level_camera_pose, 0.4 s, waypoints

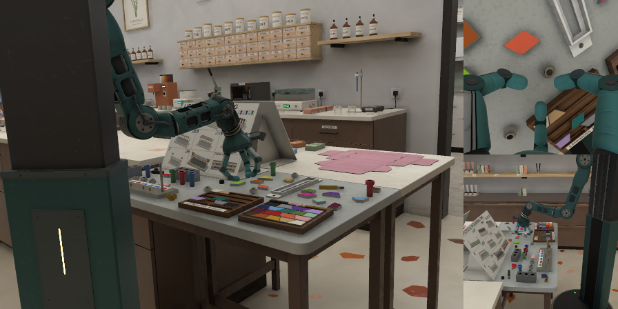R 33 318 1298, 23 95 -21, -24 -15 -96, 42, tips 0 -29 136, 25 14 136, -26 15 136. Base. Camera 362, -1 18 98, 100 5 0
R508579574523595479476485404042t500500500i500500500m500500500 B500500500

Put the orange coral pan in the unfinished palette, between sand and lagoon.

R523585581524595480481484403042m501500500
